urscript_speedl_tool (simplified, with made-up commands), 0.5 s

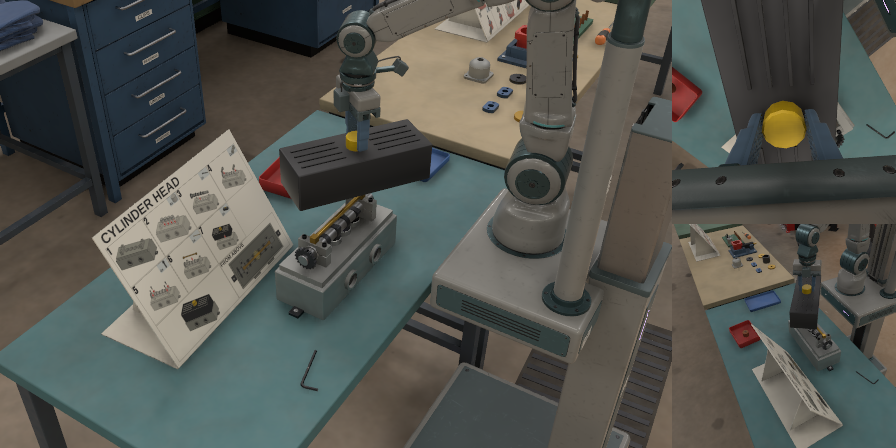R 41 842 1360, 0 100 0, 39 0 -92, 41. Camera 1144, 0 61 79, 100 0 0

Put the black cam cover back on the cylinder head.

speedl(in_tool([-0.103, 0.069, 0.069, 0.01, 0.01, -1.02]), a=5)
rq_move(182)
